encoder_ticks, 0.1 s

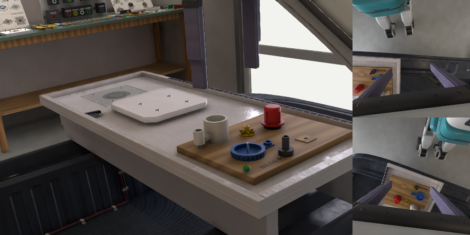R joints -24 138 53 93 -45 102 -140, 391 -262 1108, 0 0 -100, 0 100 0, 128. L joints 140 24 -111 85 -46 97 -125, 424 117 1083, 0 0 -100, 0 100 0, 128. Torso joints 250. Base. Camera 0 689 1250, 65 -69 -32, -74 -67 -9
1773,3619,2653,3102,1534,3211,454,128,3641,2324,782,3016,1526,3150,624,128,250,0,0,2048

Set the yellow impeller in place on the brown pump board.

1775,3617,2653,3105,1534,3211,455,128,3642,2324,782,3017,1527,3150,625,128,250,6,0,2124
